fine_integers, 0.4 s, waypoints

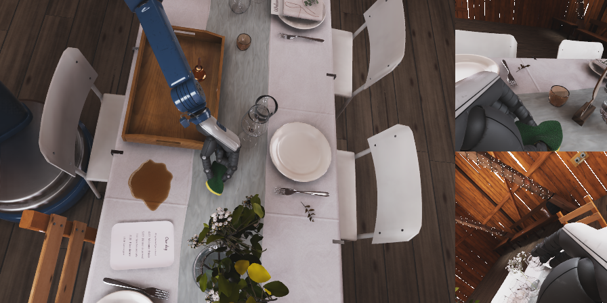R 743 -87 402, 54 82 -17, 84 -55 1, 136, tips 21 -15 175, 30 148 177, 6 149 178, -18 150 173, -40 147 146. L 767 510 55, 48 -50 -72, -73 -68 -1, 8, tips 24 -45 176, 23 -85 177, 9 -63 89, -14 -60 80, -31 -59 73. Camera 930 240 1101, -18 31 -93, 65 75 12
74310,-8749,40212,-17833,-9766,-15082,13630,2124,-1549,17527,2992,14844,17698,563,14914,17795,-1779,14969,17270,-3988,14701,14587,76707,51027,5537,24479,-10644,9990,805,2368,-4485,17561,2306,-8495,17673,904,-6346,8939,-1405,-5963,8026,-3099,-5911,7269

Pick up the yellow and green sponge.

74295,-8730,40249,-17827,-9761,-15093,13630,2119,-1548,17527,2995,14843,17699,560,14914,17796,-1782,14967,17270,-3990,14700,14588,75638,46021,8037,25532,-8896,10471,0,2471,-7091,16672,2606,-6095,16774,903,-6429,8851,-1505,-6163,7926,-3028,-5879,7238
